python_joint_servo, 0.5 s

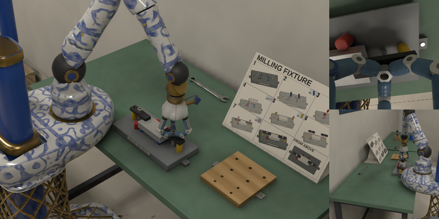R joints 24 26 -37 125 26 37 50, 263 -303 83, 0 0 -100, -64 -77 0, 13, tips 0 -14 131, 12 8 131, -13 8 131. Torso joints 575. Base. Camera -701 -1255 1196, 56 58 -60, 74 -67 4
arm.servo_j([0.425, 0.451, -0.641, 2.185, 0.451, 0.640, 0.874])
arm.gripper.move(0.013)
arm.move_thumb(0.000, -0.014, 0.131)
arm.move_index(0.012, 0.008, 0.131)
arm.move_middle(-0.013, 0.008, 0.131)
torso.move(0.575)
base.move(0.000, 0.000, 0.000)

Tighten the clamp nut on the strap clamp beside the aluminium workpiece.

arm.servo_j([0.204, 0.557, -0.919, 2.187, 0.693, 0.717, 1.841])
arm.gripper.move(0.000)
arm.move_thumb(0.000, -0.010, 0.129)
arm.move_index(0.007, 0.003, 0.127)
arm.move_middle(-0.005, 0.004, 0.126)
